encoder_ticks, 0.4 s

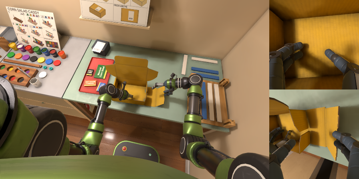R joints 2 10 84 69 -94 91, 521 -68 107, 1 48 -88, 4 -87 -48, 85, tips 0 -51 145, 12 49 147, -12 53 146. L joints 3 -10 99 41 -74 64, 487 170 22, 46 2 -89, -10 -99 -8, 49, tips 0 33 145, 12 -33 147, -12 -33 146. Torso joints 755. Base. Camera 91 12 891, 45 10 -89, 21 -98 0
2071,2157,3005,2833,973,3080,85,0,-51,145,12,49,147,-12,53,146,2081,1932,3173,2519,1204,2775,49,0,33,145,12,-33,147,-12,-33,146,755,0,0,2048

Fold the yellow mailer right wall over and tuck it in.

2134,2170,2949,2842,931,3021,81,0,-51,145,12,50,147,-12,46,147,2072,1934,3156,2506,1218,2777,61,0,44,147,12,-33,147,-12,-34,147,754,0,0,2048
